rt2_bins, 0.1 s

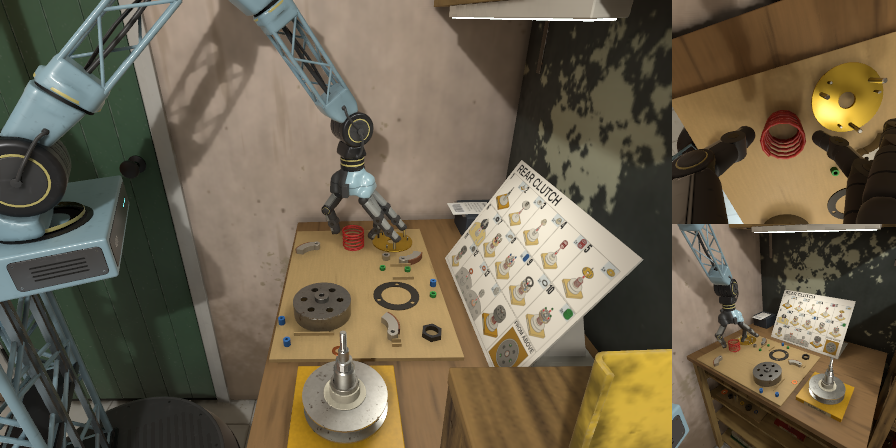R 710 45 60, 1 1 -100, 75 -66 0, 77, tips 0 -51 176, 30 124 157, 0 49 178, -30 122 160. Camera 329 -831 570, 31 83 -46, 93 -37 -4

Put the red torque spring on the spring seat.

0 128 128 128 128 128 128 135 128 131 128 128 128 128 128 125 128 128 127 129
